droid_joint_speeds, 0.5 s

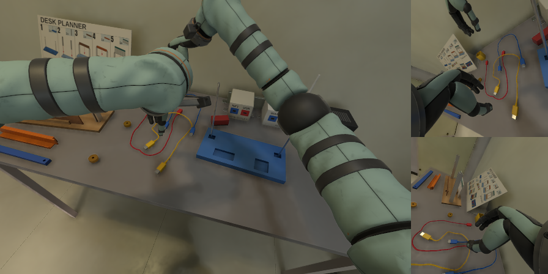R joints 93 37 -30 61 100 -99 40, 692 -101 1005, -11 20 -97, 87 49 1, 34, tips 12 16 104, 18 62 106, 3 63 105. L joints 113 32 -74 97 106 -123 138, 540 -26 945, 0 8 -100, -98 -19 -1, 34, tips 13 -16 104, 18 -63 105, 3 -62 105. Torso joints 141. Base. Camera 213 -31 1249, 63 -25 -73, -29 -96 7

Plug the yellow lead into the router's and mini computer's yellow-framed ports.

[-0.02, 0.03, 0.01, 0.07, 0.02, -0.01, 0.04, 0.58, 0.000, 0.000, 0.000, 0.000, 0.000, 0.000, 0.000, 0.000, 0.000, 0.03, -0.01, -0.01, 0.01, 0.02, -0.01, 0.03, 0.58, 0.000, 0.000, 0.000, 0.000, 0.000, 0.000, 0.000, 0.000, 0.000, 0.000, -0.011, -0.011, 0.022]
